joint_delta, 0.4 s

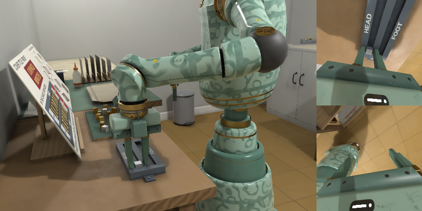R joints -28 53 7 113 74 -89 41, 250 -443 745, 0 1 -100, -1 -100 -1, 110. L joints -5 70 3 97 100 -100 -33, 356 536 855, 0 1 -100, -94 -35 0, 26. Torso joints 338. Base. Camera 271 1151 1181, 5 -95 -29, -100 -3 -5

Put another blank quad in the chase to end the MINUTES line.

L491509509507509499505505 B500500500
